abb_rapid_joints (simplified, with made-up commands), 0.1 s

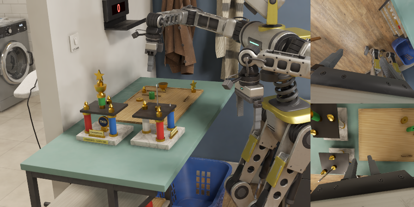R joints 108 57 -98 102 -87 91 67, 467 -285 261, 13 -5 -99, -40 -92 -1, 32. L joints 121 88 -111 128 97 -98 40, 308 350 229, 0 0 -100, 0 -100 0, 110. Torso joints 415. Base. Camera 937 1616 793, -23 -91 -34, -96 26 -5
T_ROB_R: MoveAbsJ [107.6,57.0,-97.8,101.6,-86.7,91.4,67.5], v10, fine, tool0;
T_ROB_R: g_MoveTo 31.9;
T_ROB_L: MoveAbsJ [121.3,88.4,-110.7,128.1,97.4,-97.7,40.1], v10, fine, tool0;
T_ROB_L: g_MoveTo 110.0;
Set_torso [414.6];
Set_base [0.0,0.0,0.0];

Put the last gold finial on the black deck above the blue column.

T_ROB_R: MoveAbsJ [109.5,64.9,-100.1,102.8,-89.1,90.6,61.6], v400, fine, tool0;
T_ROB_L: MoveAbsJ [121.3,88.4,-110.7,128.1,97.3,-97.7,40.1], v10, fine, tool0;
